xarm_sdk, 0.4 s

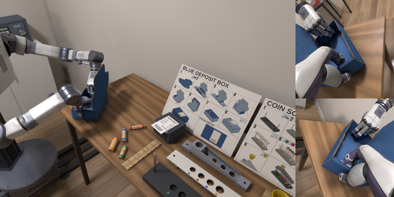R 574 -112 825, -1 0 -100, 7 100 0, 5, tips 15 32 124, 24 52 125, 7 52 125, -10 41 58, -21 40 53. L 587 92 818, 4 0 -100, 8 100 0, 5, tips 16 -37 123, 23 -57 124, 6 -57 124, -10 -43 56, -22 -42 51. Base. Camera 963 -978 1553, -3 81 -58, 100 4 0
right.set_servo_cartesian([573.9, -112.2, 825.3, -179.9, -0.3, 176.0])
right.set_gripper_position(41)
right.move_thumb(15.3, 32.1, 123.9)
right.move_index(24.3, 51.7, 125.1)
right.move_middle(6.8, 51.8, 124.8)
right.move_ring(-9.7, 40.7, 58.4)
right.move_little(-21.3, 40.1, 53.4)
left.set_servo_cartesian([587.3, 91.9, 817.8, -180.0, 2.1, 175.3])
left.set_gripper_position(44)
left.move_thumb(15.6, -36.5, 123.3)
left.move_index(23.2, -56.6, 123.8)
left.move_middle(5.8, -56.5, 123.8)
left.move_ring(-9.7, -43.4, 55.5)
left.move_little(-21.8, -42.0, 51.1)
base.move(0.0, 0.0, 0.0)

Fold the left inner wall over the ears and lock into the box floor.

right.set_servo_cartesian([658.8, -104.3, 825.7, -180.0, -0.1, 177.9])
right.set_gripper_position(1)
right.move_thumb(17.1, 48.3, 118.7)
right.move_index(22.1, 45.0, 122.2)
right.move_middle(5.6, 45.0, 121.7)
right.move_ring(-9.7, 41.9, 56.0)
right.move_little(-21.4, 41.3, 50.8)
left.set_servo_cartesian([665.0, 99.0, 819.3, -179.9, 1.8, 177.1])
left.set_gripper_position(3)
left.move_thumb(16.6, -49.9, 118.5)
left.move_index(22.7, -51.0, 122.2)
left.move_middle(5.4, -50.7, 120.8)
left.move_ring(-9.9, -43.5, 55.6)
left.move_little(-21.2, -41.6, 51.5)
